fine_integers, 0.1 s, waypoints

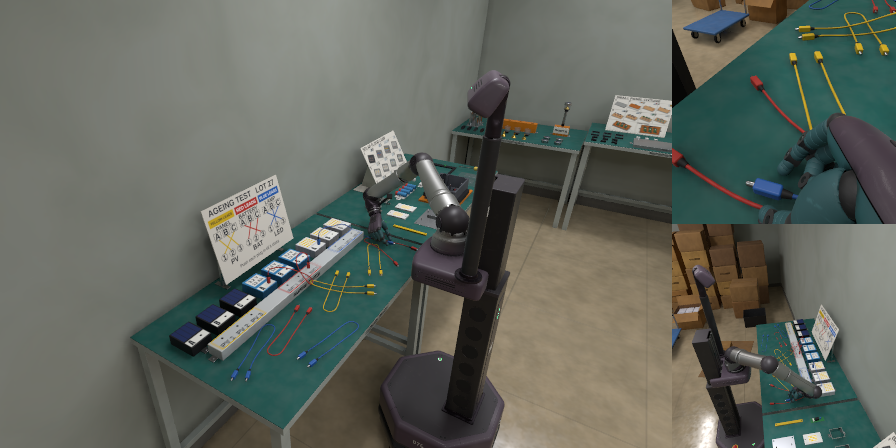R 403 -204 14, -59 -7 -80, -12 99 0, 18, tips 16 24 125, 15 70 126, 6 43 74, -10 40 66, -21 39 60. Base. Camera -326 1411 1040, 47 -75 -47, -85 -53 0
40346,-20387,1408,1541,-24962,508,1803,1630,2376,12467,1546,7050,12574,647,4309,7373,-963,4048,6593,-2091,3900,5966,0,0,0

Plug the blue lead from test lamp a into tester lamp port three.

40181,-20445,798,1532,-24976,530,75,1549,3099,12471,1512,6378,12584,643,4309,7383,-964,4047,6602,-2163,3923,5878,-14,25,1
